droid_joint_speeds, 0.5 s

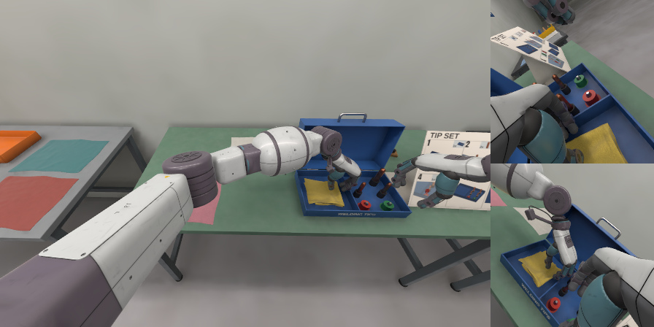R joints 138 102 -118 124 -101 53 -172, 530 -484 212, 0 0 -100, 95 30 0, 55, tips 21 20 153, 30 95 154, 6 96 155. L joints 91 -5 -83 63 83 -53 -29, 680 -381 52, 1 -1 -100, 0 100 -1, 28, tips 22 -34 153, 30 -82 155, 6 -82 154. Torso joints 479. Base. Head 0 44. Camera 198 1 646, 72 0 -69, 0 -100 0

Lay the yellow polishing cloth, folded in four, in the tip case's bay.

[0.00, 0.00, 0.01, 0.01, 0.00, 0.01, 0.00, 0.53, 0.000, 0.000, 0.000, 0.000, 0.000, 0.000, 0.000, 0.000, 0.000, 0.11, 0.02, -0.10, 0.04, 0.12, 0.04, 0.05, 0.75, 0.000, 0.000, 0.000, 0.000, 0.000, 0.000, -0.001, 0.000, 0.001, -0.002, 0.000, 0.000, 0.000, 0.00, 0.00]
